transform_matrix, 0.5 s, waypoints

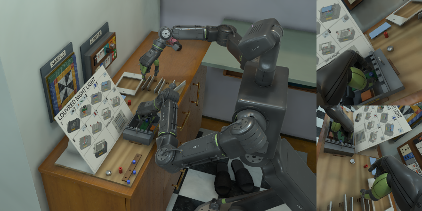R 548 -299 143, 0 1 -100, 55 83 0, 36, tips 15 11 124, 15 82 126, 6 43 74, -10 40 66, -22 39 59. L 497 -92 45, 7 -12 -99, -100 5 -8, 10, tips 15 -29 124, 15 -64 125, 7 -45 68, -10 -40 61, -21 -40 55. Base. Camera 60 1225 1181, 22 -76 -61, -96 -29 2
right matrix: -0.834 0.552 -0.004 0.548 0.552 0.834 0.007 -0.299 0.007 0.003 -1.000 0.143; gripper: 0.036; thumb: 0.015 0.011 0.124; index: 0.015 0.082 0.126; middle: 0.006 0.043 0.074; ring: -0.010 0.040 0.066; little: -0.022 0.039 0.059
left matrix: -0.058 -0.996 0.071 0.497 -0.992 0.050 -0.116 -0.092 0.112 -0.077 -0.991 0.045; gripper: 0.010; thumb: 0.015 -0.029 0.124; index: 0.015 -0.064 0.125; middle: 0.007 -0.045 0.068; ring: -0.010 -0.040 0.061; little: -0.021 -0.040 0.055
base: 0.000 0.000 0.000

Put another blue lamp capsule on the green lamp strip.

right matrix: -0.834 0.552 -0.004 0.548 0.552 0.834 0.006 -0.299 0.007 0.003 -1.000 0.143; thumb: 0.015 0.012 0.124; ring: -0.010 0.040 0.065; little: -0.021 0.039 0.059
left matrix: -0.059 -0.996 0.071 0.496 -0.992 0.050 -0.116 -0.091 0.112 -0.077 -0.991 0.070; index: 0.015 -0.065 0.126; middle: 0.006 -0.044 0.073; ring: -0.010 -0.039 0.065; little: -0.021 -0.038 0.058
